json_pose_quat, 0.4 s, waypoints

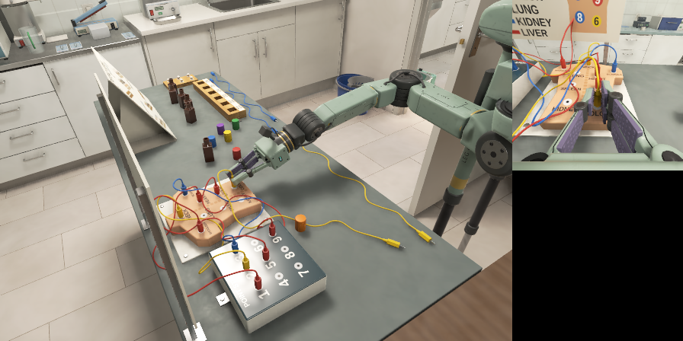R 773 -364 69, 94 -2 -33, -1 -100 3, 11. Base. Camera 1032 283 611, -35 -71 -60, -87 49 -7
{"arm": {"position": [0.773, -0.364, 0.069], "rotation": [0.014, 0.816, 0.006, 0.578], "gripper": 0.011}, "base": [0.000, 0.000, 0.000]}

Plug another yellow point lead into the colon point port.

{"arm": {"position": [0.774, -0.364, 0.060], "rotation": [0.012, 0.828, 0.006, 0.560], "gripper": 0.007}}
